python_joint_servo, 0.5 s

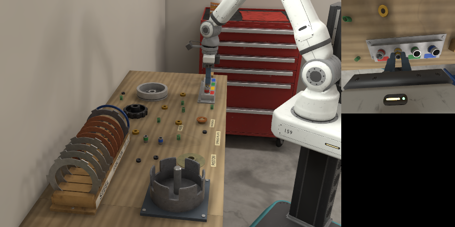R joints 89 25 116 0 38 -32, 68 -468 69, 0 -1 -100, -84 -54 0, 15. Torso joints 502. Base. Camera 1360 407 666, -69 -58 -44, -64 76 0
arm.servo_j([1.555, 0.444, 2.022, 0.008, 0.670, -0.558])
arm.gripper.move(0.015)
torso.move(0.502)
base.move(0.000, 0.000, 0.000)

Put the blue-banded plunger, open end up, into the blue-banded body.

arm.servo_j([1.549, 0.430, 2.024, 0.007, 0.681, -0.552])
arm.gripper.move(0.031)
